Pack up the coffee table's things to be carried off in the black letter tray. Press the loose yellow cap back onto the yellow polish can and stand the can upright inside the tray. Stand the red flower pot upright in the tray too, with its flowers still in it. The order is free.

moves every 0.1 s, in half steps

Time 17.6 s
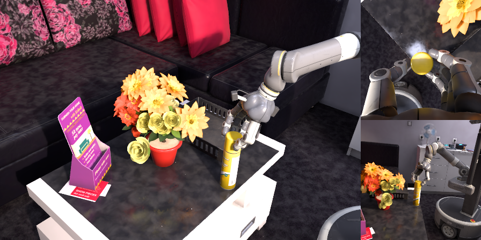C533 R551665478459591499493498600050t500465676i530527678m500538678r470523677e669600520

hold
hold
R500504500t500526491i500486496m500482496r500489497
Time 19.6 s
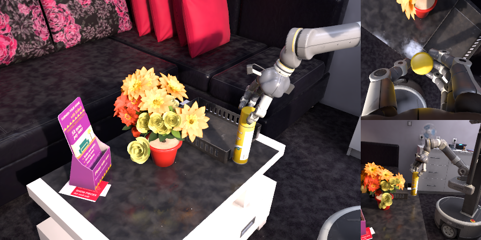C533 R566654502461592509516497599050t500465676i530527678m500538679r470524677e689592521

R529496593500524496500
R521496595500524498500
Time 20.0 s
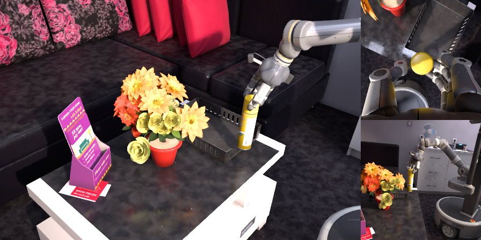C533 R571654523465593515533498594050t500465676i530527678m500538679r470524677e694592522

R507504596502524498500e496512508
R505508594502524498500
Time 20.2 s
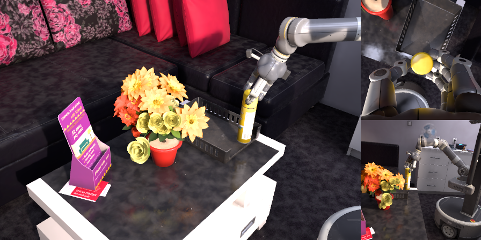C533 R572654534468593518542497591050t500465676i530527678m500538679r470524677e693594523

R507516588502522498500
R507522578500518500500
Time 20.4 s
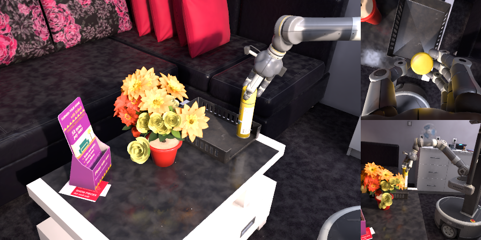C533 R573656545470593521549496587050t500465676i530527678m500538679r470524677e692595524

R506528550500512500500
R503532520502506500500
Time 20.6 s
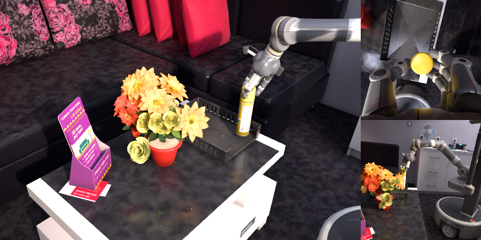C533 R573659550471593522553497585050t500465676i530527678m500538679r470524677e692597525

R502526502
R502520500
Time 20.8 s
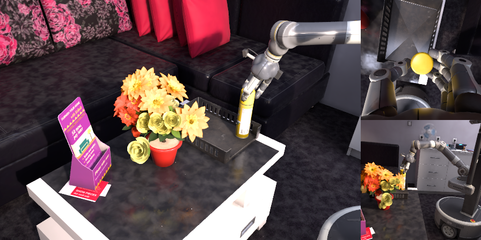C533 R573663552471593523554496584050t500465676i530527678m500538679r470524677e692598526

R502510498
hold
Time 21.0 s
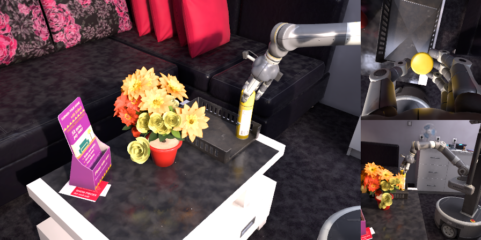C533 R574664551471593523554496584050t500465676i530527678m500538679r470524677e692598526

hold
hold
R500498500
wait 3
R500502500t500516496i500491498m500489498r500493498
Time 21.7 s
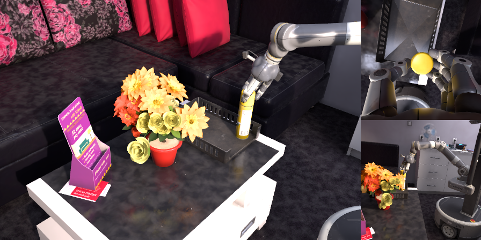C533 R574664551471593523554496584050t500465676i530527678m500538679r470524677e692598526

R500502500500502500500t500503500i500498500m500498500r500499500
Rt500499500i500501500m500501500r500501500
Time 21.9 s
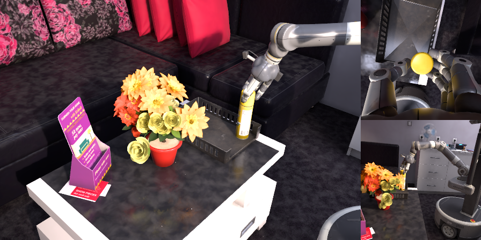C533 R574664551472593523555496583052t500464676i530528678m500539679r470524678e692598526

R500502498500502500500t500498500i500502500m500502500r500503500
R500500500t500497500i500503500m500503500r500504500
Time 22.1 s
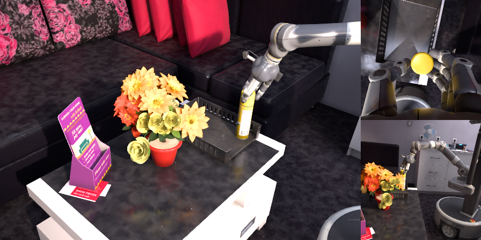C533 R574664551472593523556496583055t500463676i530530678m500541679r470526678e692597526

R500500500500502500500t500494500i500508500m500505500r500509500
R500500500t500485500i500518500m500513500r500519501
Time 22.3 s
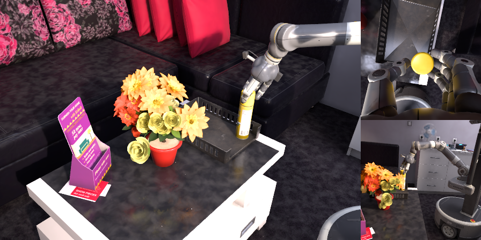C533 R574664551472593524556496583061t500460676i530534678m500544679r470531678e692597526

R502496498500502500500t500479500i500526499m500519499r500527500
R512488494500504502500t500474500i500528499m500524499r500530500
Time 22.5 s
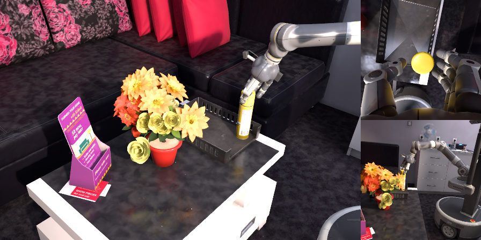C533 R574664551472593524557496582086t500447676i530551678m500556679r470548678e692597525

R524482487502504504500t500476500i500527500m500523499r500529500
R543492470508510508500t500472500i500526500m500526500r500523500
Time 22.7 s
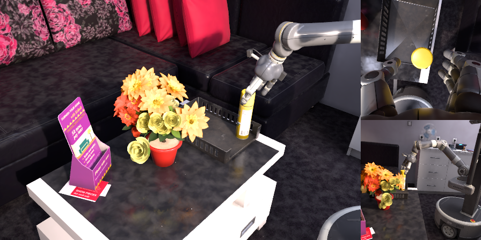C533 R576662550471592525558496581109t500435676i530564678m500568679r470562679e695595524

R554510450514516513500t500473500i500526500m500521500r500524500
R537524427515520517500t500483501i500517500r500515501e544442448
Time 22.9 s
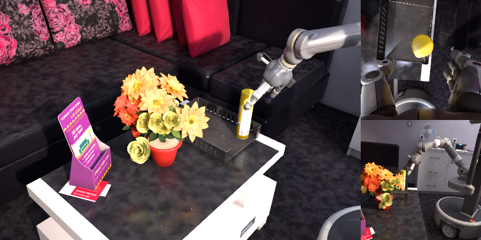C533 R583663543467588534565495576150t500414677i530586678m500588678r470582679e702588519

R509536414517520519500t500492500i500509499m500505499r500508500e504444440
R481540411517516519500t500494499m500502500r500506500e462446437
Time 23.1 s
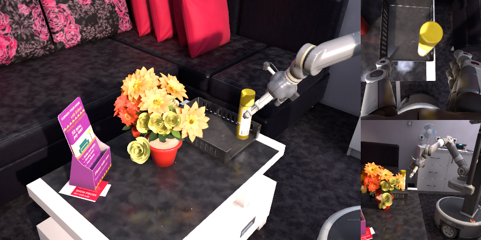C533 R583668533464583542571495570152t500411677i530590678m500590678r470586679e703582513

R463536413517514517500t500496499i500501500r500505499e432460443
R449534418517514515500t500498499e415494479
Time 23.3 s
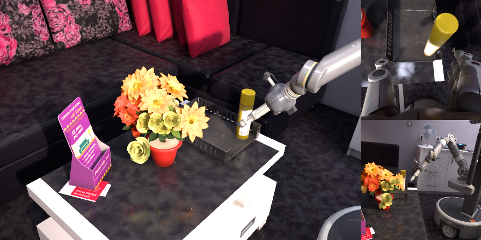C533 R578672524461577550575495566152t500407676i530591678m500591678r470590679e696577506

R441532422517514515500e401530512
R435532428515512515500e391554526
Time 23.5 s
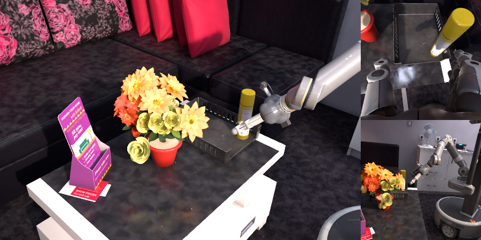C533 R573674518460573555578495563152t500408677i530591678m500591678r470590678e685580507

R430532431517510515500e383566522
R430530437517510515500e382562502
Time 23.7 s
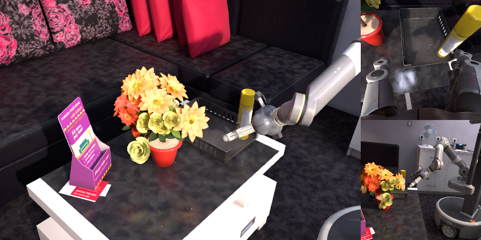C533 R563679508458566563581495559152t500408676i530591678m500591678r470590678e672587510

R432530441515510515500e387546472
R432528445516510513500e392538452
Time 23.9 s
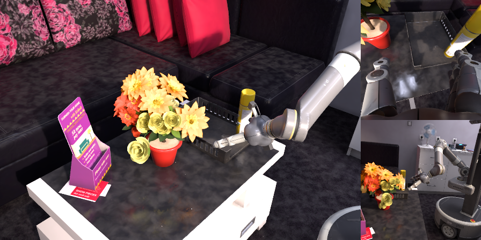C533 R556682502458560568583497555152t500408676i530591678m500591678r470590678e659593507

R430530447518508513500e394542442
R428532449518508513500e396550436
